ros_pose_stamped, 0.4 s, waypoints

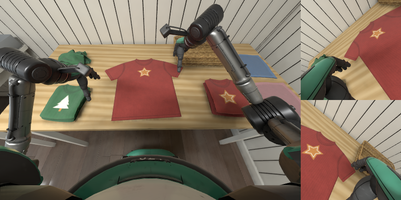R 536 -129 184, 0 0 -100, 100 0 0, 96, tips 15 -12 123, 21 106 124, 4 106 125, -13 107 122, -28 104 102. L 397 246 160, 0 0 -100, -100 0 0, 96, tips 15 12 123, 21 -106 124, 4 -106 125, -13 -107 122, -28 -104 102. Base. Head 0 52. Camera 121 1 495, 53 0 -85, 0 -100 0
right_pose: {position: {x: 0.5358, y: -0.1291, z: 0.1837}, orientation: {x: 0.707, y: 0.707, z: -0.001, w: 0.000}}
right_gripper: {position: 0.0960}
right_thumb: {thumb_x: 0.0149, thumb_y: -0.0120, thumb_z: 0.1231}
right_index: {index_x: 0.0211, index_y: 0.1056, index_z: 0.1242}
right_middle: {middle_x: 0.0039, middle_y: 0.1063, middle_z: 0.1253}
right_ring: {ring_x: -0.0125, ring_y: 0.1067, ring_z: 0.1216}
right_little: {little_x: -0.0281, little_y: 0.1043, little_z: 0.1022}
left_pose: {position: {x: 0.3965, y: 0.2461, z: 0.1603}, orientation: {x: 0.707, y: -0.707, z: 0.001, w: 0.000}}
left_gripper: {position: 0.0960}
left_thumb: {thumb_x: 0.0150, thumb_y: 0.0120, thumb_z: 0.1231}
left_index: {index_x: 0.0211, index_y: -0.1057, index_z: 0.1242}
left_middle: {middle_x: 0.0039, middle_y: -0.1062, middle_z: 0.1253}
left_ring: {ring_x: -0.0126, ring_y: -0.1069, ring_z: 0.1215}
left_little: {little_x: -0.0281, little_y: -0.1044, little_z: 0.1022}
base: {forward: 0.0000, left: 0.0000, turn_left: 0.000}
head: {pan: -0.001, tilt: 0.900}

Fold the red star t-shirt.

right_pose: {position: {x: 0.5362, y: -0.1299, z: 0.1834}, orientation: {x: 0.707, y: 0.707, z: 0.000, w: 0.000}}
left_pose: {position: {x: 0.3969, y: 0.2451, z: 0.1604}, orientation: {x: 0.707, y: -0.707, z: 0.000, w: 0.000}}
base: {forward: 0.0122, left: -0.0004, turn_left: -0.186}
head: {pan: 0.001, tilt: 0.900}
